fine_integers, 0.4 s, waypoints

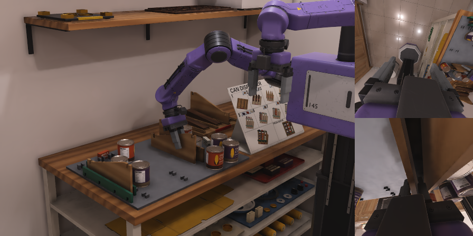R 332 -510 948, 0 41 -91, -100 0 0, 23. L 489 -17 1288, 0 0 -100, 0 -100 0, 94. Base. Camera 1481 620 1599, -67 -67 -31, -71 70 1
33162,-50955,94808,-19860,19905,4253,2301,48921,-1724,128843,-31412,0,2,9400,0,0,0

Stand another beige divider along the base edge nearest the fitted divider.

33097,-50914,94776,-19815,19949,4245,2,48915,-1679,128839,-31415,-9,10,9400,-23,3,12
